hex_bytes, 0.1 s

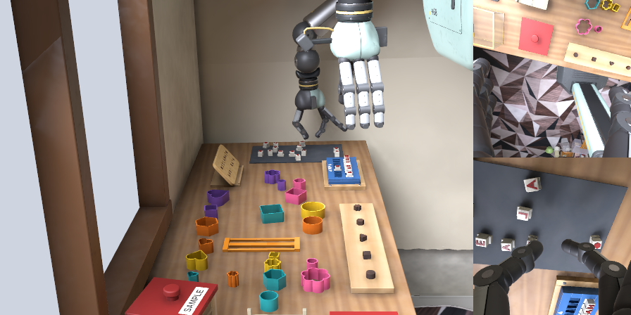R 203 660 2059, 5 100 1, 99 -5 15, 20, tips 0 -20 145, 23 100 132, 0 18 146, -23 100 132. L 182 317 1127, 0 100 0, -8 0 100, 126, tips 0 76 145, 23 -74 147, 0 -74 147, -23 -74 147. Base. Camera 726, -2 33 94, 100 5 0

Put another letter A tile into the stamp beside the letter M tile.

8D87CD8267F27FC7B6D828008008008008008008008008008008008008008057FE800800800000800800800800800800800800800800800800800800800
